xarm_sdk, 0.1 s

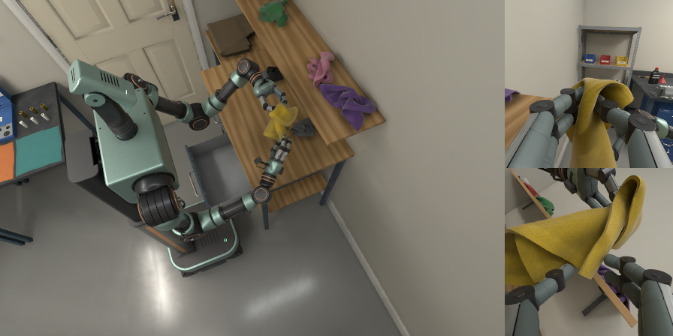R 549 -61 1154, 66 68 31, 20 -55 81, 38, tips 0 -28 146, 12 27 147, -12 27 146. L 566 5 1268, 18 -98 -3, -98 -18 0, 1, tips 0 12 146, 12 -8 148, -12 -5 148. Base. Camera 274 -607 2148, 11 43 -90, 93 -36 -6
right.set_servo_cartesian([549.3, -60.8, 1153.9, 69.1, -30.0, 146.8])
right.set_gripper_position(254)
right.move_thumb(0.0, -27.9, 145.5)
right.move_index(11.5, 26.8, 146.6)
right.move_middle(-11.5, 27.0, 146.3)
left.set_servo_cartesian([566.2, 4.5, 1268.2, 176.4, -88.1, -76.3])
left.set_gripper_position(9)
left.move_thumb(0.0, 11.9, 146.3)
left.move_index(11.5, -7.5, 148.0)
left.move_middle(-11.5, -5.4, 148.0)
base.move(0.0, 0.0, 0.0)

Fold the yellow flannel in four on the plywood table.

right.set_servo_cartesian([554.6, -59.7, 1162.2, 69.1, -30.0, 146.8])
right.move_thumb(0.0, -27.6, 145.5)
right.move_index(11.5, 26.4, 146.5)
right.move_middle(-11.5, 27.1, 146.2)
left.set_servo_cartesian([566.1, 4.4, 1268.3, 176.0, -88.2, -75.9])
left.set_gripper_position(0)
left.move_thumb(0.0, -13.7, 132.1)
left.move_index(11.5, 13.0, 137.1)
left.move_middle(-11.5, 16.0, 136.4)
